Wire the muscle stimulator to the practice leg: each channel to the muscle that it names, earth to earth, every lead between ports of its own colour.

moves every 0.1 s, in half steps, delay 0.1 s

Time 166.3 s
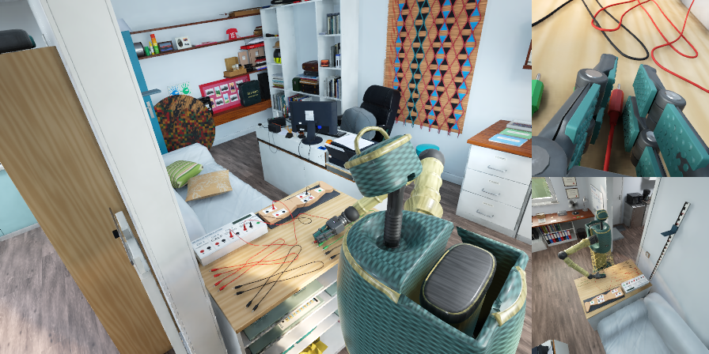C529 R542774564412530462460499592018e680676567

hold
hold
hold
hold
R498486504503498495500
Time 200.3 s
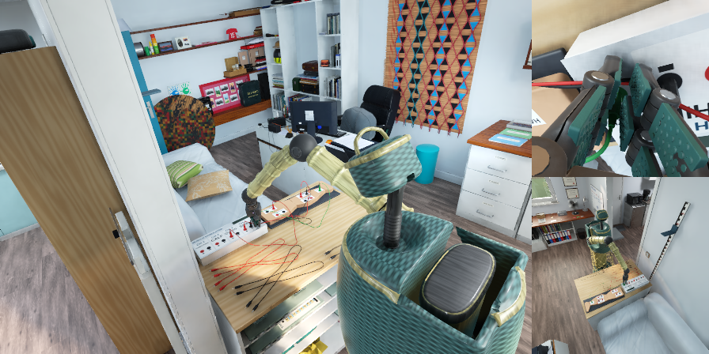C529 R459760597503596527400501507011e528622528

R500494500
R500494500500500500500
Re506498506
hold
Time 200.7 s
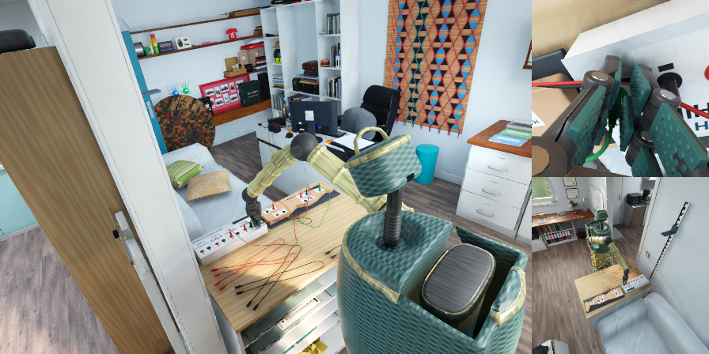C529 R459760597503597525400501507011e529622530

hold
R500494500502500501513
hold
hold
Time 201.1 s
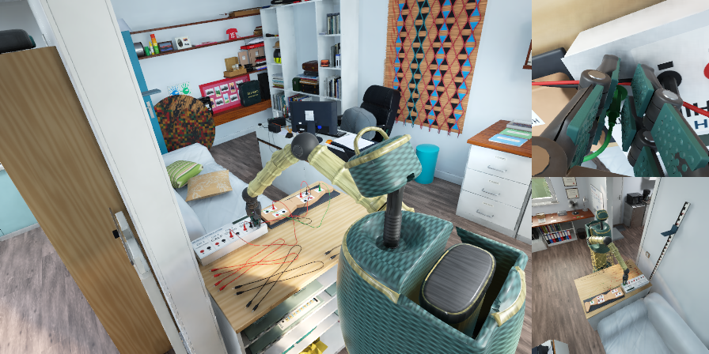C529 R459759597502597526400501507022e530622531

hold
hold
hold
hold
R504484500
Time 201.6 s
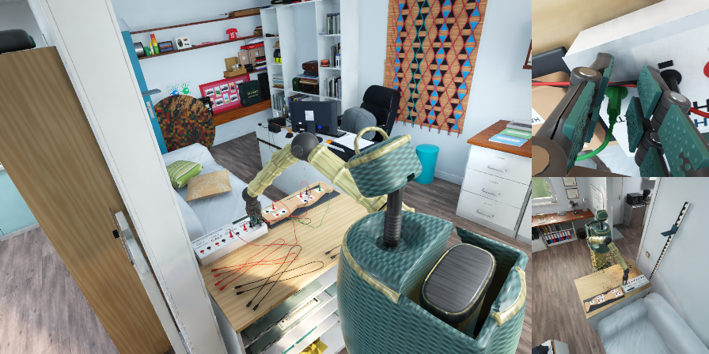C529 R459759597502597526400501507024e530622530

R514464503498502499500
R533440507488508500500
R552426510478514502520
R569428515472520505500
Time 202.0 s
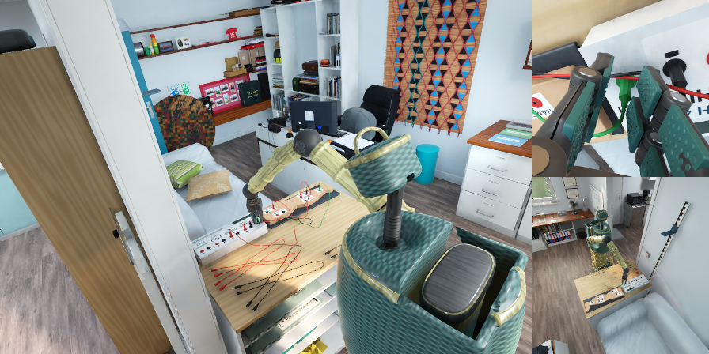C529 R463752598503597523400501509024e535617531

R580440512469522506500e611466559
R588452505469522506500e616474559
R592462498468524508500
R596470496469524510500
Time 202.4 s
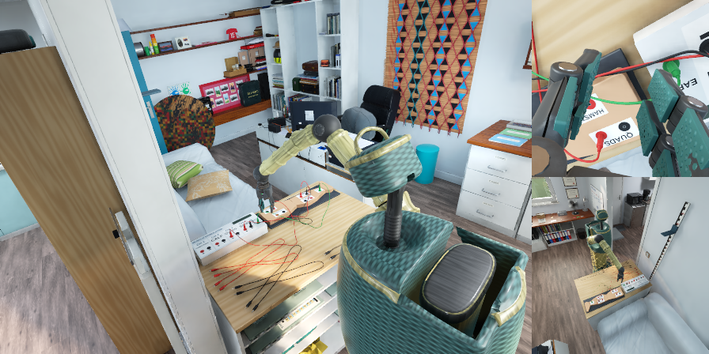C529 R479739600501600502403500524044e557609543

R599478491469522510500
R598486483471522511500
R598492476471524511500
R596496471470524513500e636506536
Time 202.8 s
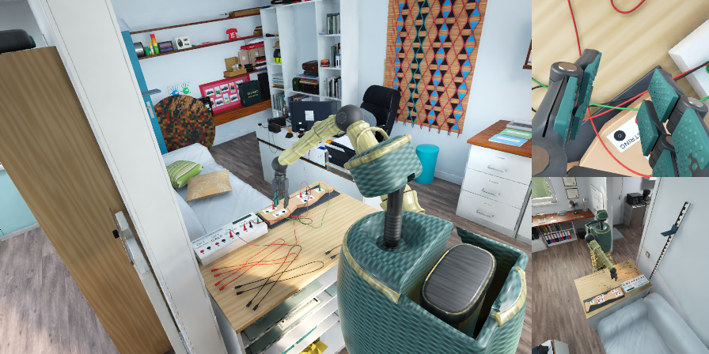C529 R500734598491598481408499540044e583605552

R593502464471522516500e639514533
R591508459472522517500e639518526
R586512452472522517500e638524519
R581516444474522518500e640534515
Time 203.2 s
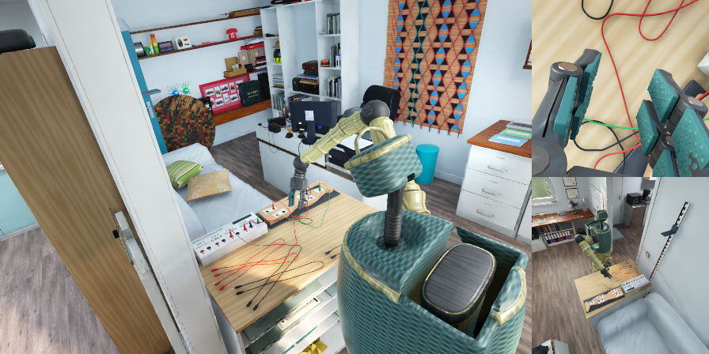C529 R520734591476590465417499556044e612607558

R577520440476522519500e641542509
R573524438477522521500
R567530432477522521500
R560534428477522521500
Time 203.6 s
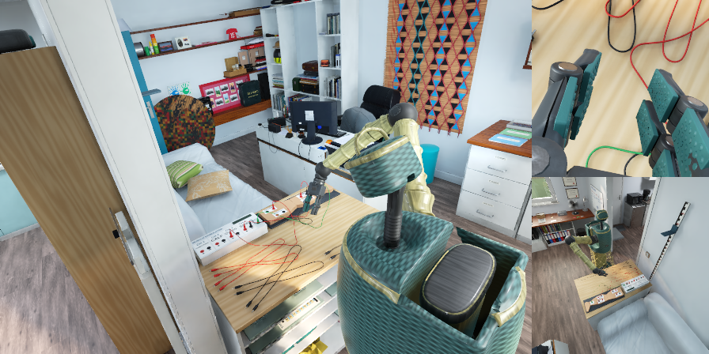C529 R537739578456578456428499569044e643615560

R552538426479522522500
R545542422480522523500e636602490
R539546421482522524500e630616485
R529554422484522525500e604612485
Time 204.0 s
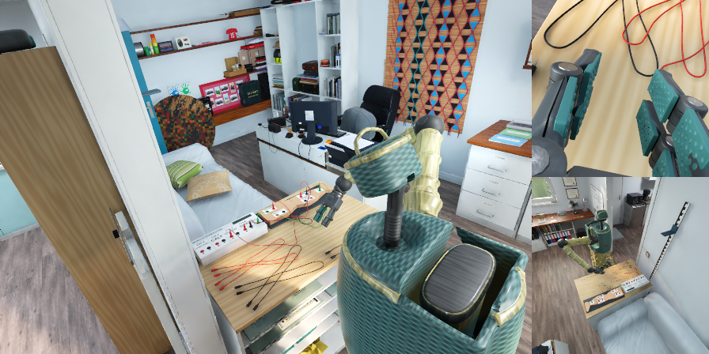C529 R549747562436562454441499581044e672633559

R519560424484522525500e580610487
R510560437486522526500e572620485
R502558451488522525500e568634480
R500544468491516520500e549612481
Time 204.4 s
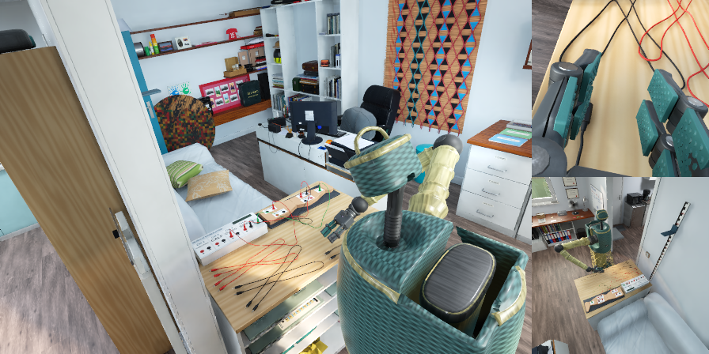C529 R553759546419542460455499590044e692659555

R500528484493510512500e531572485
R497514494e513534493
Re505508498
hold
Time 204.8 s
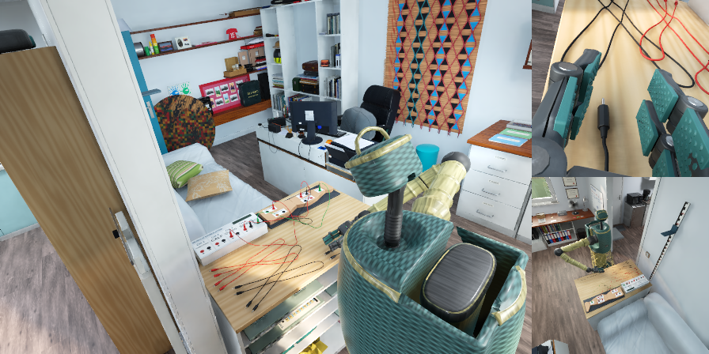C529 R553766542411531465464499593044e700677552

R499498497500500500500
R502500501
hold
hold
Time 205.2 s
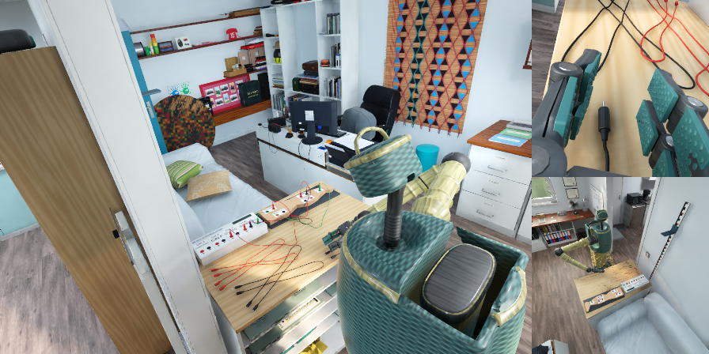C529 R553766542411531466464499593044e700677552

hold
R496498498
hold
hold
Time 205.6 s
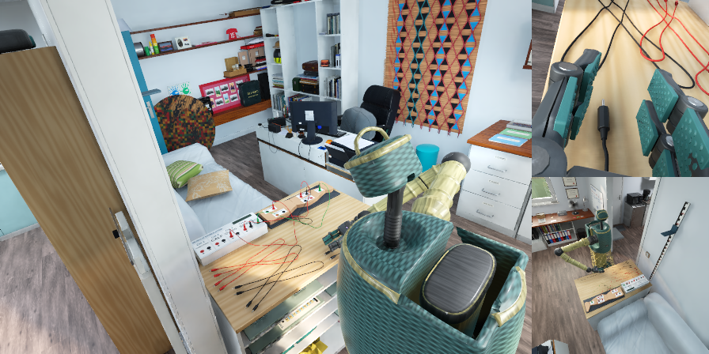C529 R553766542411531465463499593044e700677552

hold
R497502496500492500480
R497508496500484500500e486512513
R498512499500482500500e475502520
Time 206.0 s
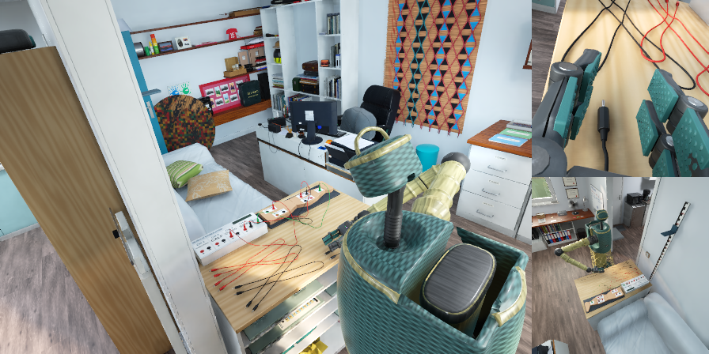C529 R553767541413531462460499592041e699678554

R498510499499482502500e464488528
R497508496499482502500
R496514495500486500500
R498524499
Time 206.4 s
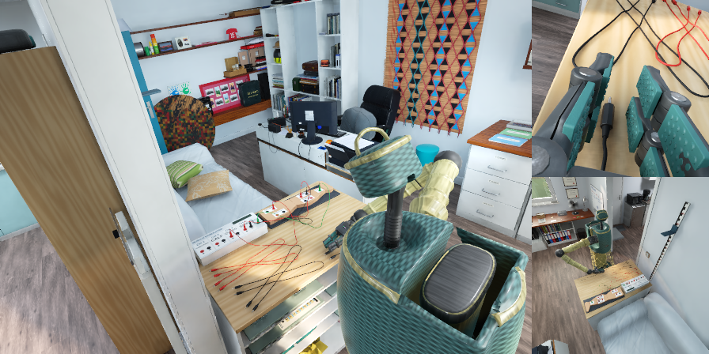C529 R553769541418530452449500586024e693676558

R501528498500498500500
R500522500
R498512499
hold
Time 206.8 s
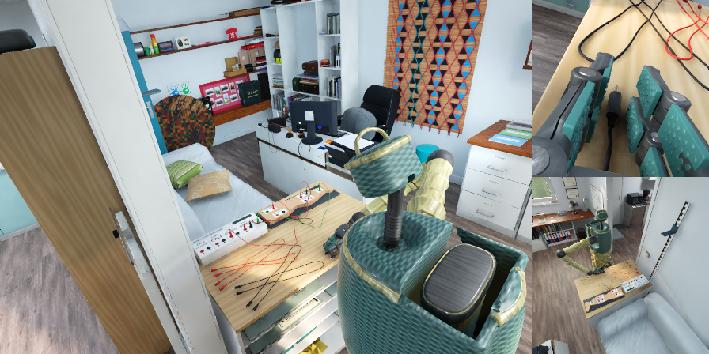C529 R553774541419530449447500585024e688676562

R498504499502500501476
hold
R498504499
hold
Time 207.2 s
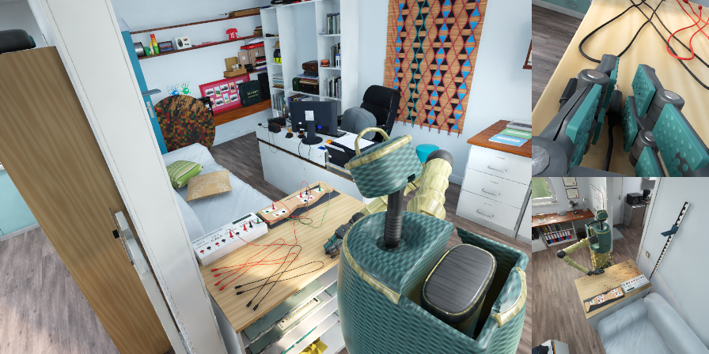C529 R552774541419529449446499584011e688676562

hold
hold
R491486500503498495500
R480468498506494489500e479458509
R460452503510486485500e448430524
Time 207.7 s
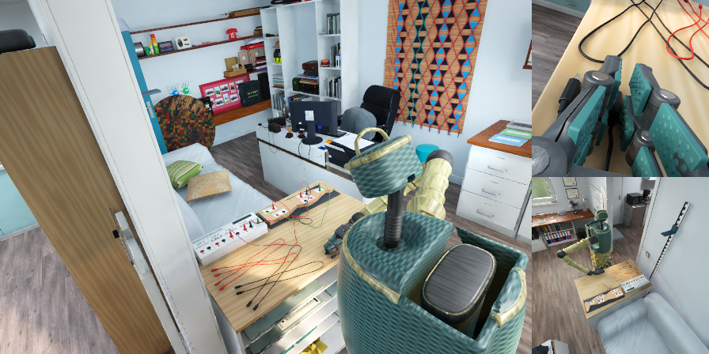C529 R552773541420531449446499584011e687675562

R444444510515482481500
R434446521516480479500
R432452529516482479500
R432458533518482480500
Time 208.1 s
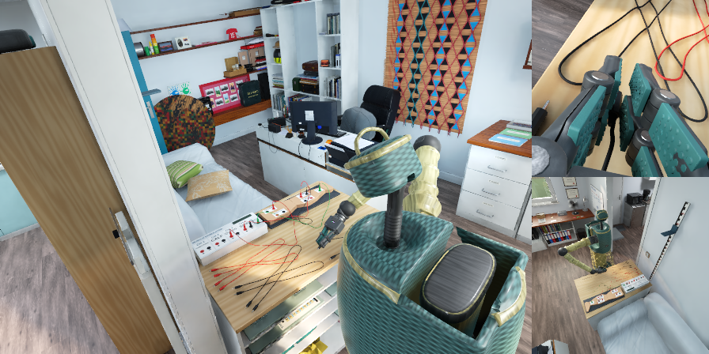C529 R541762544431546443436499577011e669655568

R430462537520480481500
R427466542520480481500
R425470550521480482500e359418491
R424472554524478481500e358428484
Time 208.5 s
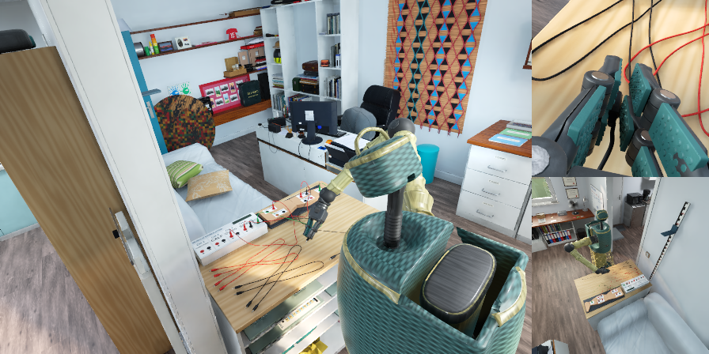C529 R526754552448563442425500566011e639632570

R427476558526478482500
R429478559526478482500
R432480561528478483500
R433482564528478486500
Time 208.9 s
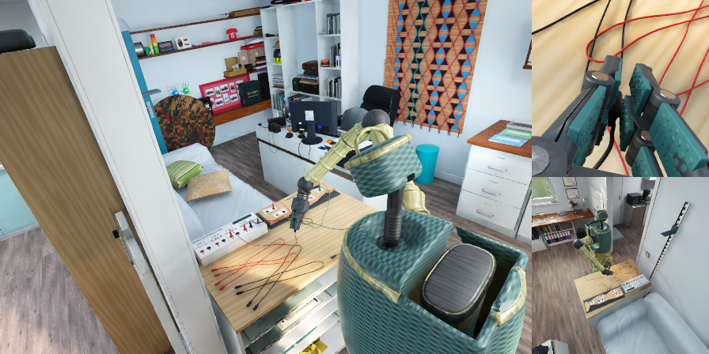C529 R510749565467578447415500553011e609618566

R436484567528478486500e392482468
R441486570527478488500e400490470
R443488574529478489500e405494470
R445490575531478490500
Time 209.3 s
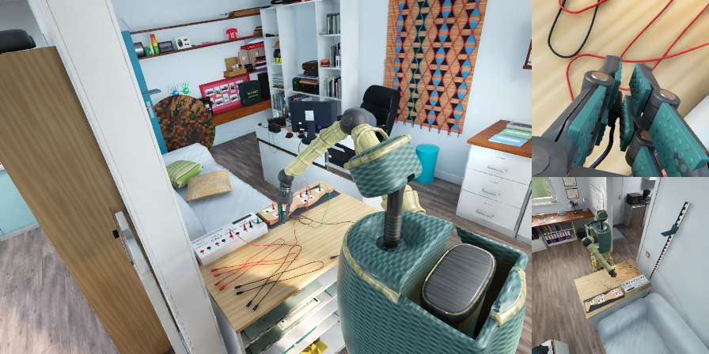C529 R496745580484590460407500537011e585613558

R449492577532478492500
R453496577532478492500
R456498581531478494500
R459500583532478495500
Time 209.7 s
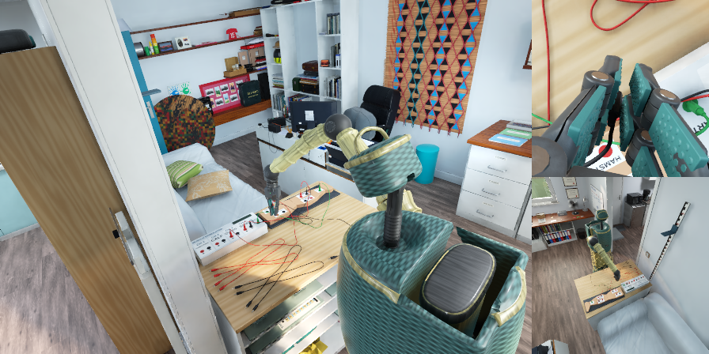C529 R485743596496598479402501521011e566615552

R464502585532478495500e449524488
R468504587533476498500e458528493
R475510591532476500500
R480516590531478501500
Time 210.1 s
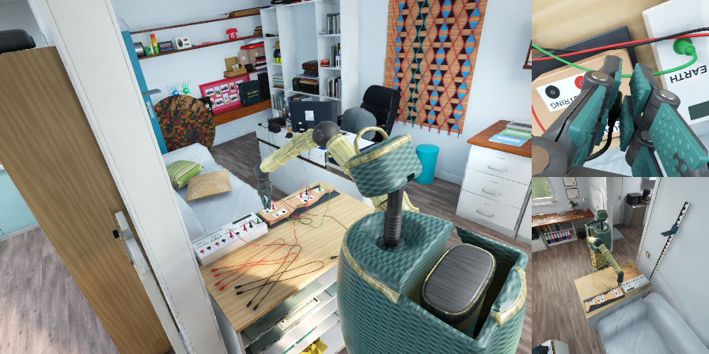C529 R476743614501600501400501504011e554620550

R490524581533478502500
R502530567532480504500
R511530538523484504500
R515524515515490502500
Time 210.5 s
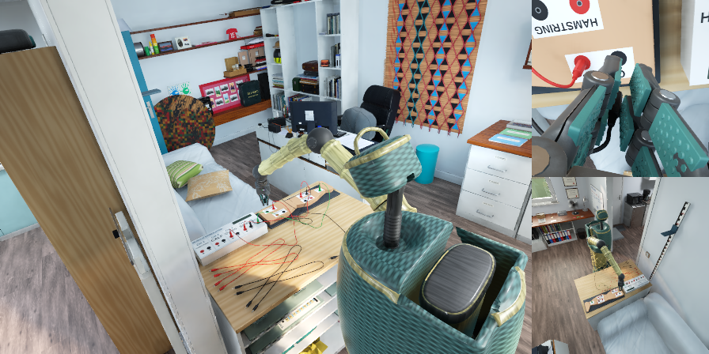C529 R473748631498597524401501488011e548626549

R511512504
R506504501
R502500501500500500500
hold
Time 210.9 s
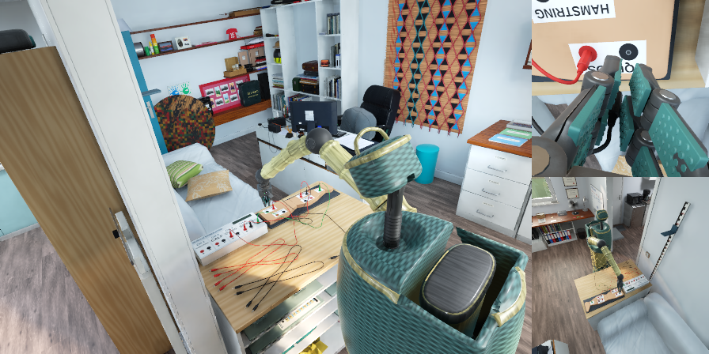C529 R474751633496595530401502483011e547625548

hold
R501500498
R503500499
hold
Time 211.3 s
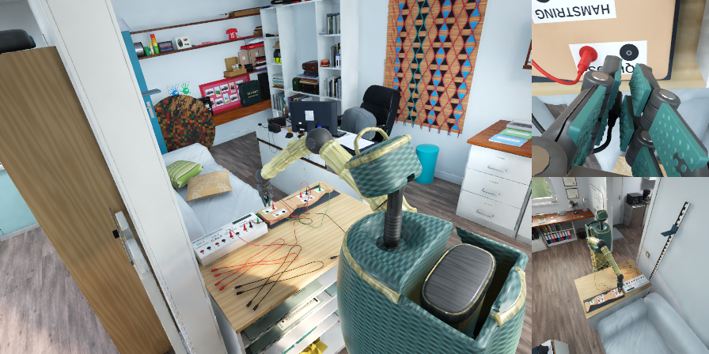C529 R475751633496595530401502483011e547625548

hold
hold
R498512483
R496528470502500501500
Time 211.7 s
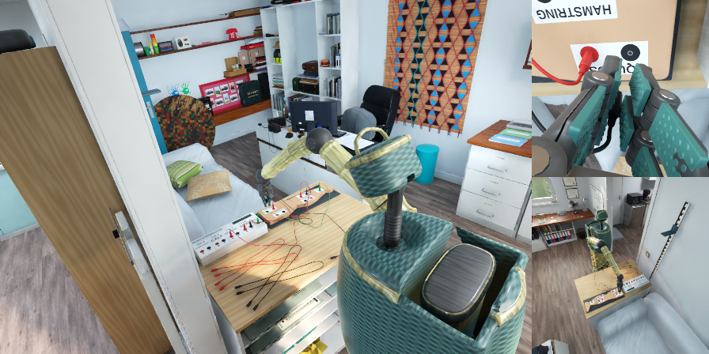C529 R475751633496595530401501483011e547625548

R496538475
R497536489
R501528498
R502516501
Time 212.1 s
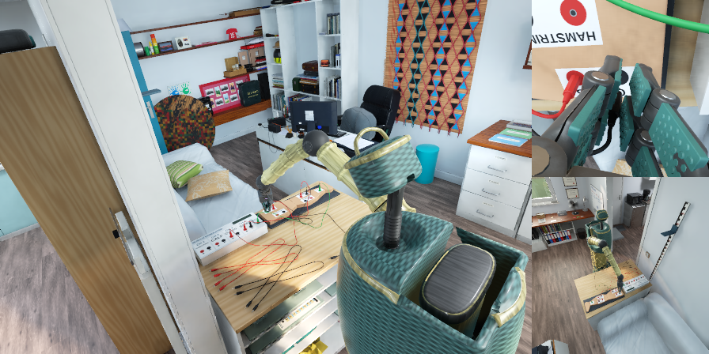C529 R474759629496595531401501483011e543627546

R501506498
hold
hold
hold
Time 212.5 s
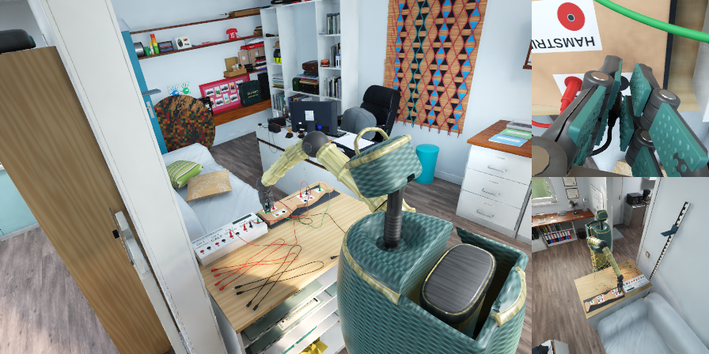C529 R474760629496595531401501483011e543628547

R499502502
R497504501
R497506501
R499506502
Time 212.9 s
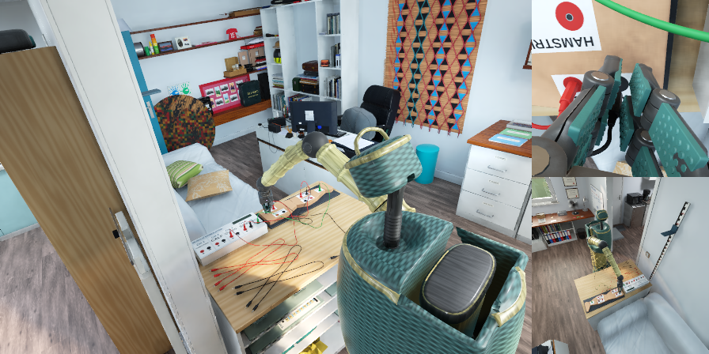C529 R474761629496595531401501483011e543629547

R499508502498500499500
R499510502494500499500
hold
hold
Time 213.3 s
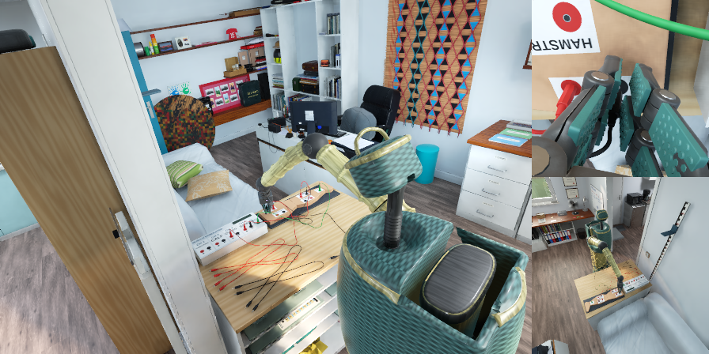C529 R474763629497596528401502484011e543631548

hold
R501506498496500500500
R500512500494500499500
R500526500494500499500e509524521
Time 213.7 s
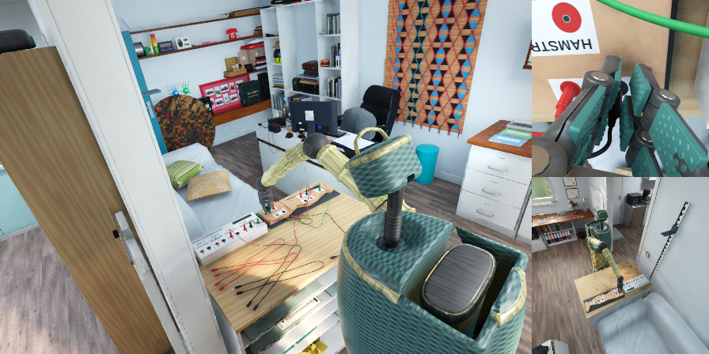C529 R474763629497596527401501483011e544631549

R499536497
R501542498
R500538500
R500532500
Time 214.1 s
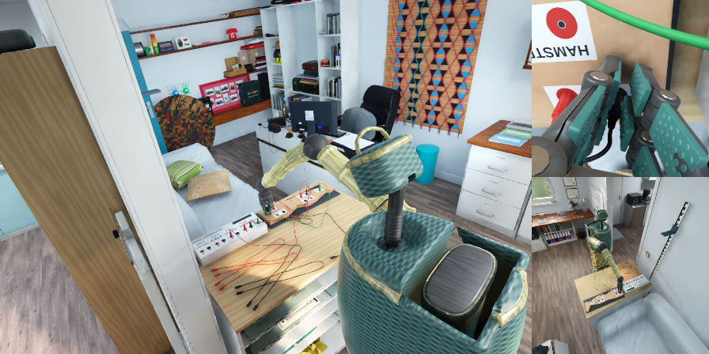C529 R474765629497596527401501484011e544633551

R500530500
R500514500
R500500500
R500494500
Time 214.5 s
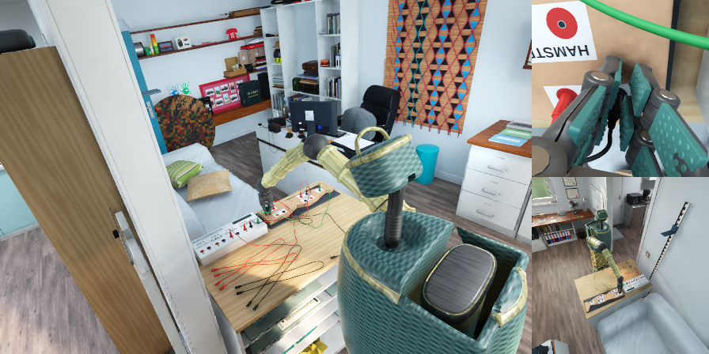C529 R474765629497596527401501484011e544633551

R500494500
hold
hold
R498494499500500500513
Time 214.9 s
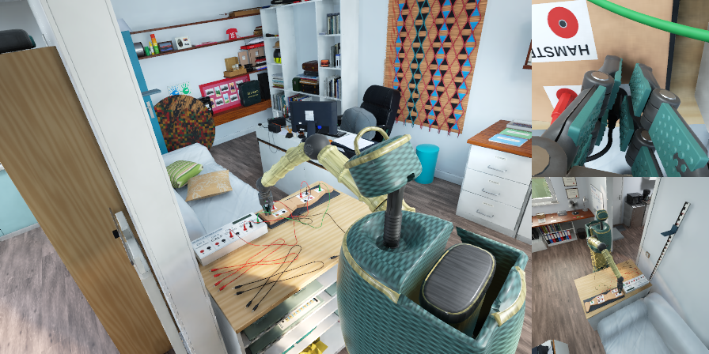C529 R474765629497597525401501483011e545634552

hold
hold
R501498498
hold
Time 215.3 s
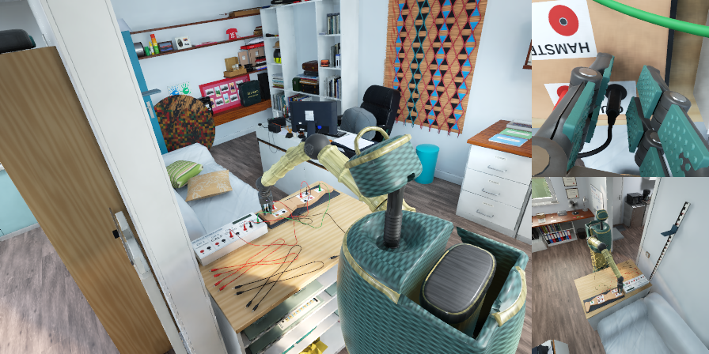C529 R474764629497597525401501483024e545633552

hold
hold
R502482492
R506460485498502499500
R515434469489508499500
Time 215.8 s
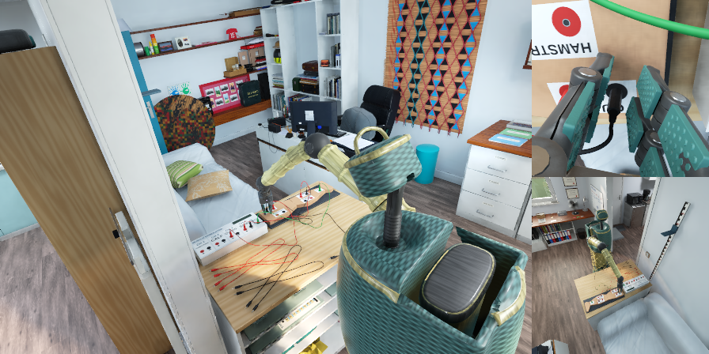C529 R474762629497597524401501483024e545632551

R525420454480516498520
R536422442473520499500
R546432434469524499500e564448503
R551444428467524498500e571454507
